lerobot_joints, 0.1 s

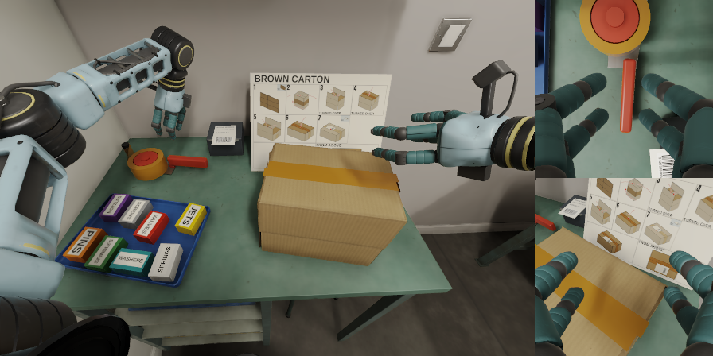R joints 63 57 -40 127 74 -60 110, 505 -89 295, 63 62 -47, 70 -71 0, 77, tips 18 -47 131, 19 47 131, -19 46 131, -19 -47 131. L joints 102 48 -98 59 78 -103 -157, 557 467 160, -8 33 -94, 97 25 0, 29, tips 18 23 131, 19 -22 131, -19 -23 131, -19 22 131. Torso joints 662. Base. Head 18 46. Camera 130 31 514, 66 22 -72, 31 -95 0
{"right_j1.pos": 63.2, "right_j2.pos": 57.5, "right_j3.pos": -40.3, "right_j4.pos": 127.2, "right_j5.pos": 74.1, "right_j6.pos": -60.3, "right_j7.pos": 109.9, "right_grip.pos": 69, "right_thumb_x.pos": 18.4, "right_thumb_y.pos": -47.0, "right_thumb_z.pos": 131.3, "right_index_x.pos": 18.6, "right_index_y.pos": 46.6, "right_index_z.pos": 130.8, "right_middle_x.pos": -18.6, "right_middle_y.pos": 46.3, "right_middle_z.pos": 130.9, "right_ring_x.pos": -18.6, "right_ring_y.pos": -46.8, "right_ring_z.pos": 131.0, "left_j1.pos": 102.0, "left_j2.pos": 47.7, "left_j3.pos": -97.6, "left_j4.pos": 59.1, "left_j5.pos": 77.5, "left_j6.pos": -103.4, "left_j7.pos": -157.4, "left_grip.pos": 26, "left_thumb_x.pos": 18.4, "left_thumb_y.pos": 22.9, "left_thumb_z.pos": 131.3, "left_index_x.pos": 18.6, "left_index_y.pos": -22.5, "left_index_z.pos": 130.8, "left_middle_x.pos": -18.6, "left_middle_y.pos": -22.5, "left_middle_z.pos": 131.0, "left_ring_x.pos": -18.6, "left_ring_y.pos": 22.5, "left_ring_z.pos": 130.9, "t1.pos": 661.8, "forward.pos": 0.0, "left.pos": 0.0, "turn_left.pos": 0.0, "pan.pos": 18.2, "tilt.pos": 45.5}

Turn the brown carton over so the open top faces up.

{"right_j1.pos": 62.9, "right_j2.pos": 57.9, "right_j3.pos": -40.1, "right_j4.pos": 127.1, "right_j5.pos": 74.5, "right_j6.pos": -60.0, "right_j7.pos": 109.5, "right_grip.pos": 70, "right_thumb_x.pos": 18.4, "right_thumb_y.pos": -47.1, "right_thumb_z.pos": 131.3, "right_index_x.pos": 18.6, "right_index_y.pos": 46.5, "right_index_z.pos": 131.7, "right_middle_x.pos": -18.6, "right_middle_y.pos": 46.7, "right_middle_z.pos": 130.9, "right_ring_x.pos": -18.6, "right_ring_y.pos": -46.4, "right_ring_z.pos": 131.0, "left_j1.pos": 102.1, "left_j2.pos": 47.4, "left_j3.pos": -97.6, "left_j4.pos": 59.1, "left_j5.pos": 77.5, "left_j6.pos": -103.5, "left_j7.pos": -157.2, "left_grip.pos": 26, "left_thumb_x.pos": 18.4, "left_thumb_y.pos": 23.1, "left_thumb_z.pos": 131.4, "left_index_x.pos": 18.6, "left_index_y.pos": -22.8, "left_index_z.pos": 130.9, "left_middle_x.pos": -18.6, "left_middle_y.pos": -23.5, "left_middle_z.pos": 131.2, "left_ring_x.pos": -18.6, "left_ring_y.pos": 22.8, "left_ring_z.pos": 130.9, "t1.pos": 661.8, "forward.pos": 6.1, "left.pos": -30.4, "turn_left.pos": 4.4, "pan.pos": 18.2, "tilt.pos": 45.5}
